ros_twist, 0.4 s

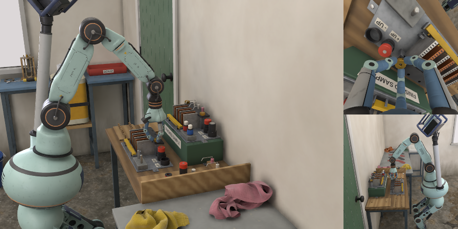R 387 -37 89, 0 0 -100, -17 99 0, 20, tips 0 -18 146, 15 7 146, -16 10 146. Base. Camera -87 -1645 782, 31 89 -33, 94 -33 -1

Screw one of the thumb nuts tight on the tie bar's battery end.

twist: {linear: {x: 0.000, y: 0.000, z: -0.001}, angular: {x: -0.01, y: 0.02, z: -2.02}}
gripper: {position: 0.005}
thumb: {thumb_x: 0.000, thumb_y: 0.003, thumb_z: -0.002}
index: {index_x: -0.006, index_y: -0.003, index_z: -0.004}
middle: {middle_x: 0.006, middle_y: -0.002, middle_z: -0.004}
cmd_vel: {linear: {x: 0.000, y: 0.000}, angular: {z: 0.000}}
